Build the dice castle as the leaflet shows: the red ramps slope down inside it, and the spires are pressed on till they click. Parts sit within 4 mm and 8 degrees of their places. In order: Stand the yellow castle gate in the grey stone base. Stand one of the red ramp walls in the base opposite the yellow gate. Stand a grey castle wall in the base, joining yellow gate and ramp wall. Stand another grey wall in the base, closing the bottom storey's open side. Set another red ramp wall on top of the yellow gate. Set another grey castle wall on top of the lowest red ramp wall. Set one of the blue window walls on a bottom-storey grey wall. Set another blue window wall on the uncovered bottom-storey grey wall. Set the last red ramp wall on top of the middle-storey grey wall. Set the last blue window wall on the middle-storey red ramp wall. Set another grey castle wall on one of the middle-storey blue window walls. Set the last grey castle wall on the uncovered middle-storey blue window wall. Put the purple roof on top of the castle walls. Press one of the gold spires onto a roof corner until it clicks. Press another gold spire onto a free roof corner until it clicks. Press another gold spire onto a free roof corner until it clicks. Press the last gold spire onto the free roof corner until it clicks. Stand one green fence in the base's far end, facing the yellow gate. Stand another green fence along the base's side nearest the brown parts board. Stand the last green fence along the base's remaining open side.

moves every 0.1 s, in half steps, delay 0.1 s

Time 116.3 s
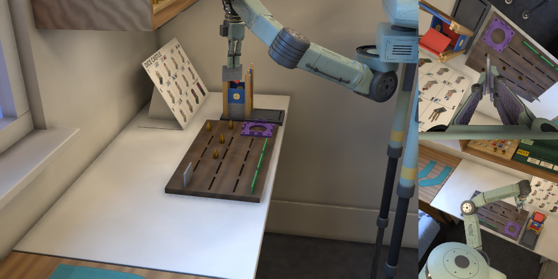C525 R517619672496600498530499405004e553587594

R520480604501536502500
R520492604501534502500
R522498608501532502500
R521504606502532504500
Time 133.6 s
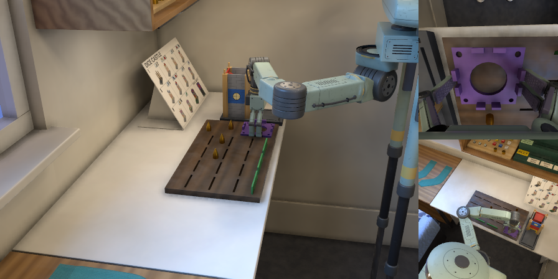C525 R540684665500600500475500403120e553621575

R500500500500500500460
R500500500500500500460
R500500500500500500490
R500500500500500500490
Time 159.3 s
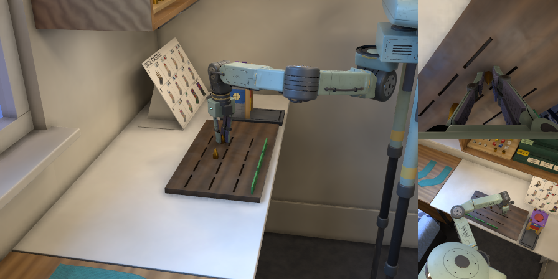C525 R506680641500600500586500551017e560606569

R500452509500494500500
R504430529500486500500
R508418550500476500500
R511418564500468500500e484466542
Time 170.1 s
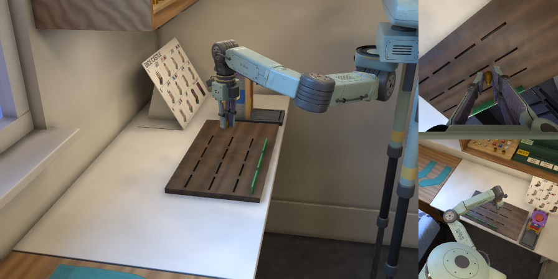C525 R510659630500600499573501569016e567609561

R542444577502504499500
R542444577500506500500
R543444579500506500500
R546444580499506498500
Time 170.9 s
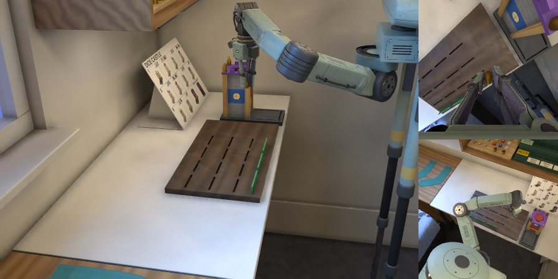C525 R530635664500600500577500563016e557593580

R547462586502506499500
R540468592502506499500
R536476596500506500500
R524488603500506500500
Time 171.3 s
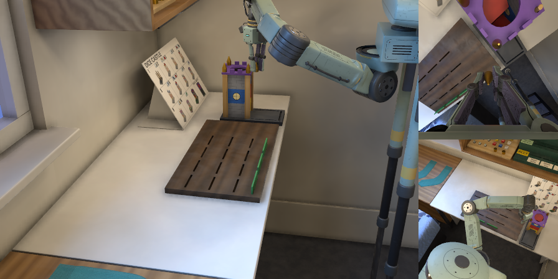C525 R540626683500600500580500560016e554586596

R509498601503508501500
R494510602503508501500
R481518598503508501500
R474518581
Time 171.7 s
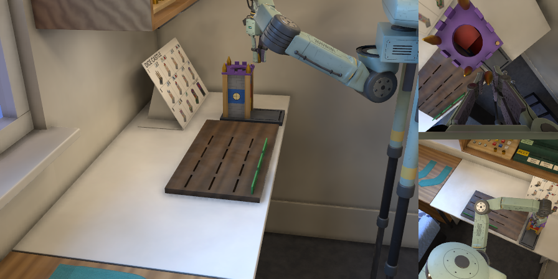C525 R543625704500600500583500555016e550583617

R475516556501504502500
R483508529
hold
hold
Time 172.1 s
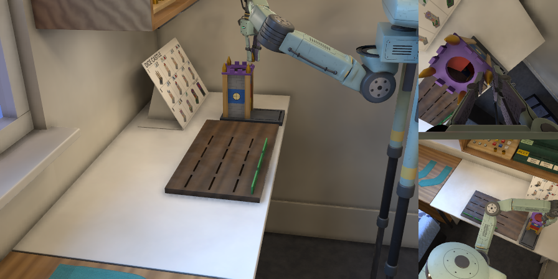C525 R539628718500600499585500553016e549586630

hold
hold
hold
R500506500
R498512501
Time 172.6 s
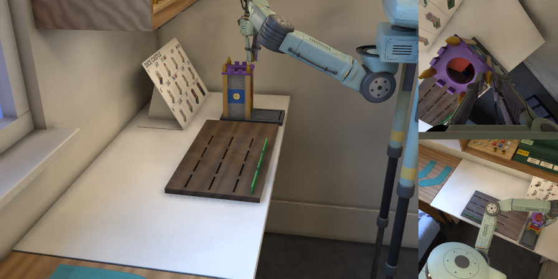C525 R538628718500600500585500553016e549586630

R498514501
R500514500
hold
R500504500
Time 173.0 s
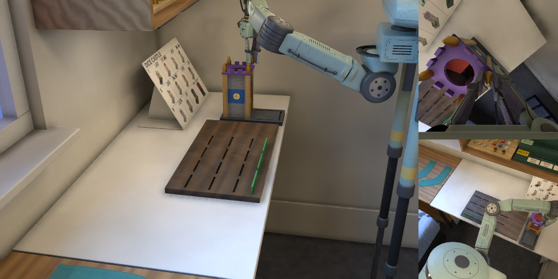C525 R538631718500600500585500553016e548587630

hold
hold
R500510500
R500520500
R500524500
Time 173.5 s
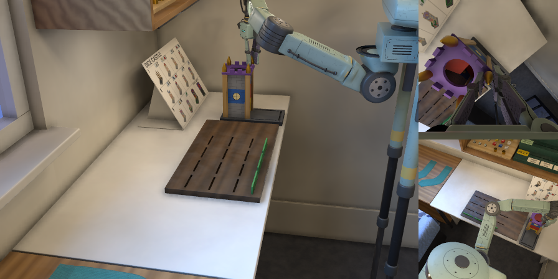C525 R538632718500600500585500553016e548587629

R500528500
R500530500
hold
hold
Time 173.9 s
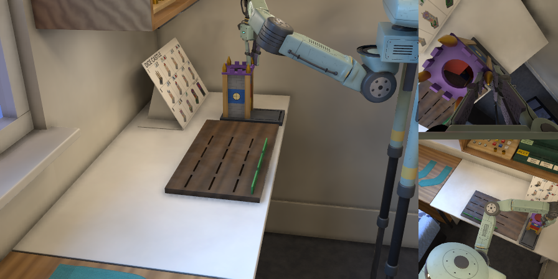C525 R538633718499600501585501553017e548587629

hold
R500512500
R500502500
R500498500
R500496500
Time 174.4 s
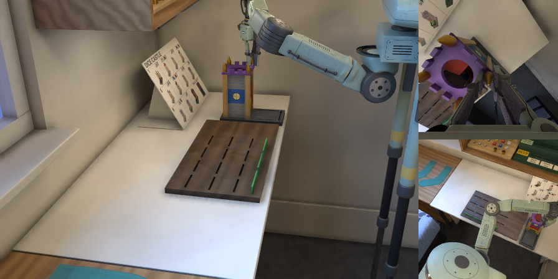C525 R538633718499600500585501553016e548587629

hold
R500494500
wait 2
R500494500499500498510
R500494500499500498508
hold
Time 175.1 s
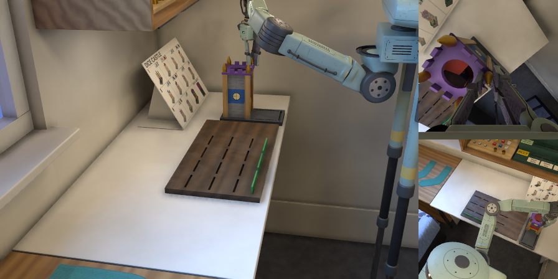C525 R538633718500600499585501553020e548587629

R500502500
R500490500
R500466500
R503444496
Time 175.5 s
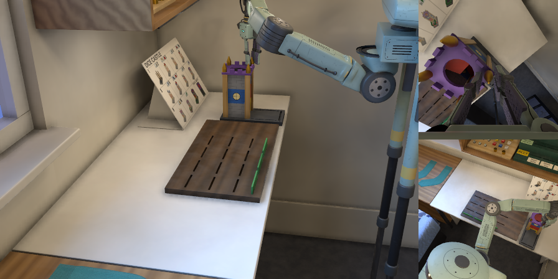C525 R538631718500600499585500553025e548587630

R506434490500502500500
R513452469500508500489
R522484442500514500500
R527512416500520500500e494512413
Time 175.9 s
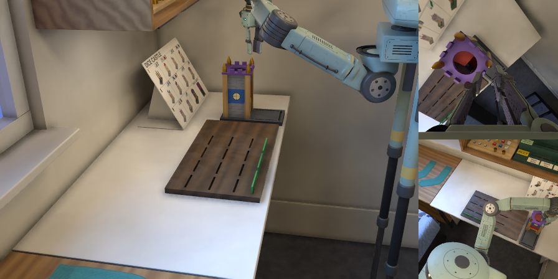C525 R540620713500600500587500549022e551582628

R526532406500522500500
R519544405500522500500
R510550405499522498500
R501554405499522498500
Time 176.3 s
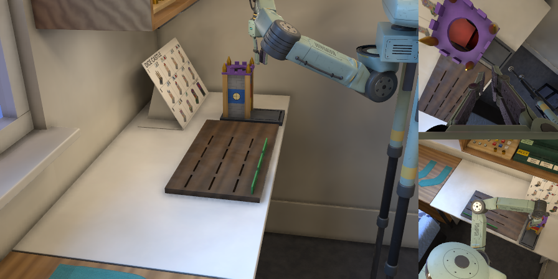C525 R545627693499600501594501535014e550586608

R494558404499522498500
R493558407499522498500
R494560409499522498500
R494560411497522499500e535536415
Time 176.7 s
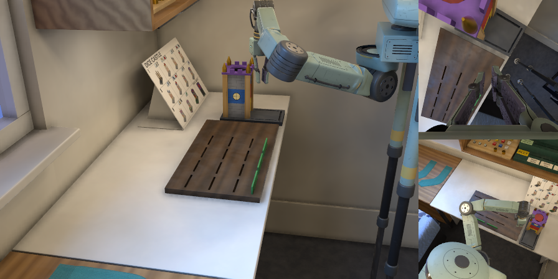C525 R544639673499600501598500519014e552596587

R496560410497522499500e547524413
R500558412499522498500e549534416
R501560410500522500500
R501562410500522500500
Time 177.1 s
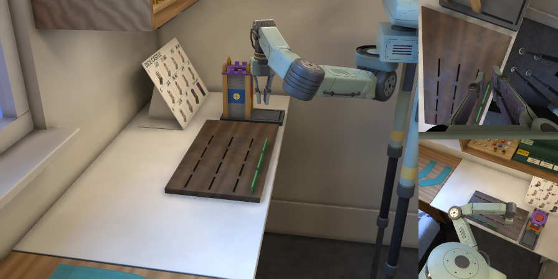C525 R543652654500600501600500503014e561604569

R499560411498522501500
R497560411497522499500
R498560409499522498500
R499554420500520500500
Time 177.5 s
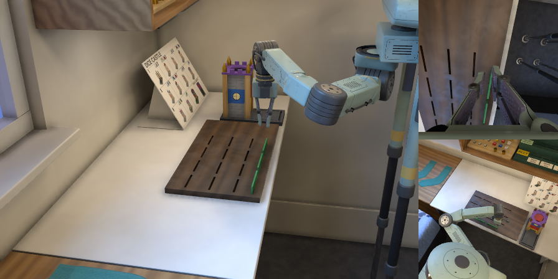C525 R543665635500600500599500486014e574616553

R498544436498516501500
R500528460498510501500
R500510482
R500502496
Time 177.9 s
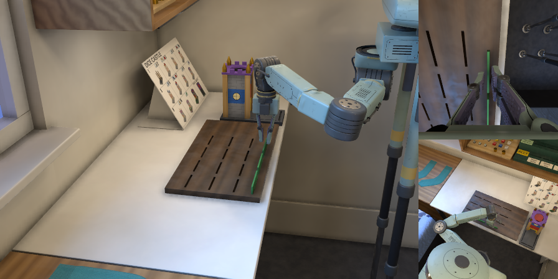C525 R542673623500600500597500476014e585624545

hold
hold
R498508501
R498518501
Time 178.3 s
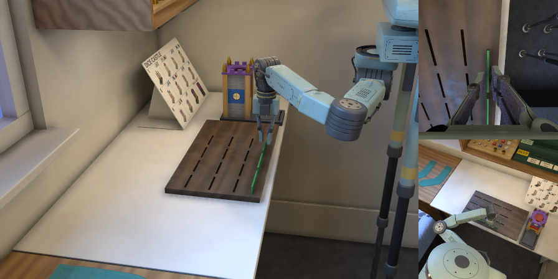C525 R542673623500600500597500476014e586624544

R498524501500502500500
R500522500
R500512500
hold
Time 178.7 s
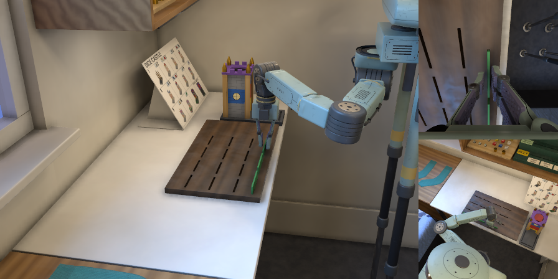C525 R542678623500600500597500476014e586626544

R501500502
R500500500500500500486
R500500500
hold
hold
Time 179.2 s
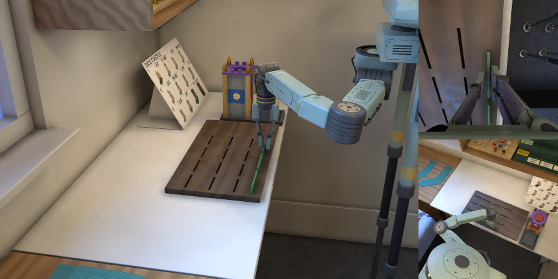C525 R542678623500600500597500476007e586627544

hold
hold
hold
hold
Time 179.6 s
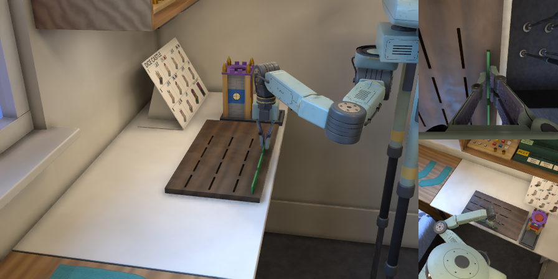C525 R542678623500600500597500476004e586627544

R500488500
R500464500
R503450510498500501500
R508448529e479442515
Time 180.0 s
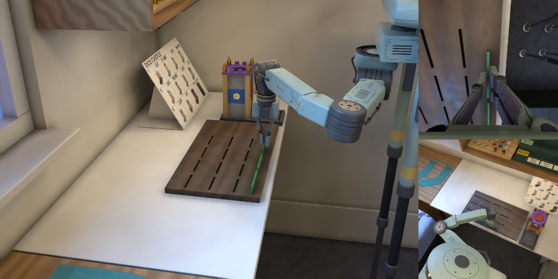C525 R542674623500600500597500476004e586625544

R517464554e464434530
R526484581497500499500e441450544
R530500597
R532504605
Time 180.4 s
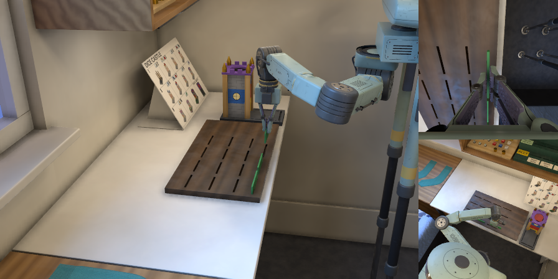C525 R545666634499600498597500476004e578613550

R531504603500498500500
R530502602
R530502602500500500500
R531504603500500500500
